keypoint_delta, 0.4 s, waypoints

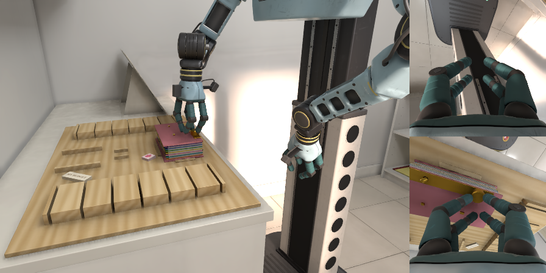R -48 255 768, -6 100 -5, 57 0 -82, 16, tips 18 -16 130, 19 16 130, -19 11 129, -19 -8 128. L 276 380 758, 11 88 45, -62 -29 72, 19, tips 19 18 131, 19 -18 131, -19 -18 131, -19 18 131. Base. Camera 1140, -1 34 94, 100 2 0

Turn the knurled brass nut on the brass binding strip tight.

R500501500500501493498501503t499500500i500499500m500500500r500500500 L500500500496499503502501497t500500500i500500500m500500500r500500499 B500500500
